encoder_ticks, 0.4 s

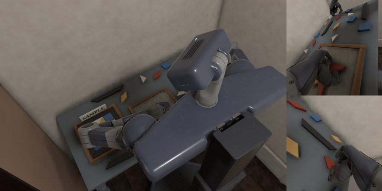R joints 88 50 -75 77 65 -59 -29, 473 -486 31, 0 0 -100, 99 13 0, 23, tips 16 20 107, 16 74 108, 6 43 74, -10 40 66, -21 39 60. L joints 31 58 -119 115 19 -56 64, 305 -47 22, -8 -8 -99, -71 71 0, 17, tips 17 -25 107, 17 -69 108, 6 -45 63, -10 -42 56, -22 -41 51. Torso joints 608. Base. Camera -238 335 1133, 54 -25 -81, -52 -85 -8
3045,2619,1194,2919,2787,1378,1715,23,16,20,107,16,74,108,6,43,74,-10,40,66,-21,39,60,2398,2702,699,3353,2261,1413,2776,17,17,-25,107,17,-69,108,6,-45,63,-10,-42,56,-22,-41,51,608,0,0,2048

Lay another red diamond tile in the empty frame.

3045,2619,1194,2919,2787,1378,1715,24,16,20,107,16,74,108,6,43,74,-10,40,66,-21,39,60,2403,2697,691,3337,2254,1430,2772,2,17,-33,104,18,-62,105,6,-45,63,-10,-42,56,-21,-41,51,608,0,0,2048
